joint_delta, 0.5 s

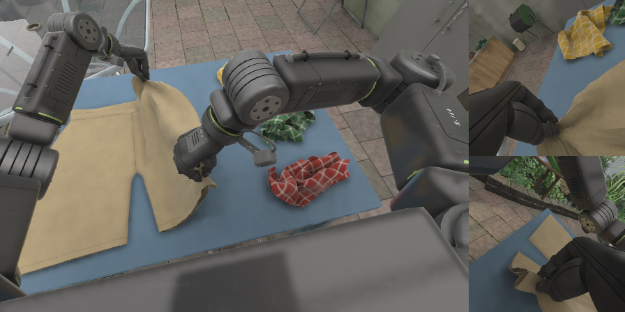R joints 76 35 -74 137 84 -67 6, 293 16 971, 0 0 -100, -8 100 0, 0, tips 12 32 104, 18 43 106, 4 45 105, -11 39 102, -23 40 92. L joints 63 22 -42 64 60 -72 -17, 675 143 913, 0 0 -100, -76 65 0, 0, tips 13 -31 105, 18 -42 106, 3 -40 105, -11 -38 102, -24 -40 92. Torso joints 677. Base. Head -12 60. Camera 120 -14 1330, 48 -10 -87, -21 -98 0

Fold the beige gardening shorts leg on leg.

R485599526536552505433500t508542471i497475485m500487493r500499500l500500500 L508457482495470506541500t507458471i496527484m501512493r500501499l500500500 B499536499 E499499
